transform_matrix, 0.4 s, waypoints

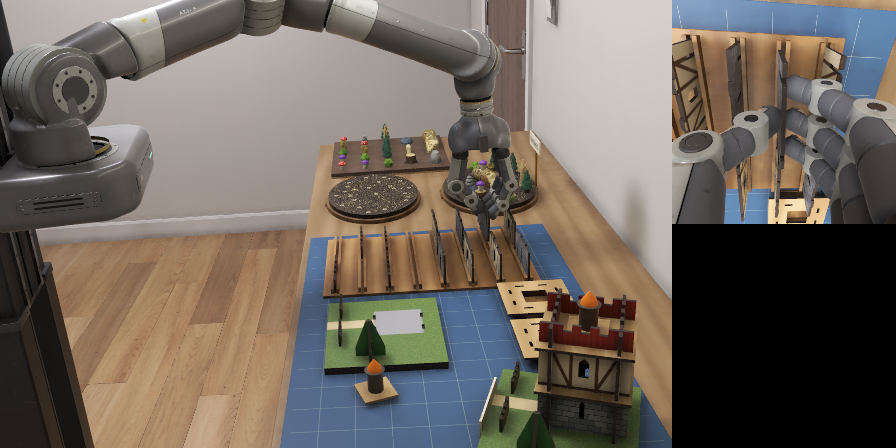R 762 155 97, 6 -1 -100, 99 -14 7, 0, tips 0 -13 176, 30 8 178, 0 9 178, -30 10 178. Base. Camera 357 -1173 624, 8 92 -37, 99 -12 -8
matrix: 0.139 0.988 0.065 0.762 0.990 -0.139 -0.010 0.155 -0.001 0.065 -0.998 0.097; gripper: 0.000; thumb: 0.000 -0.013 0.176; index: 0.030 0.008 0.178; middle: 0.000 0.009 0.178; ring: -0.030 0.010 0.178
base: 0.000 0.000 0.000

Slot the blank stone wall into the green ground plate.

matrix: 0.140 0.988 0.063 0.724 0.990 -0.139 -0.010 0.103 -0.001 0.063 -0.998 0.143; thumb: 0.000 0.009 0.165; index: 0.030 -0.003 0.173; middle: 0.000 -0.003 0.173; ring: -0.030 -0.001 0.173
base: 0.000 0.000 0.001
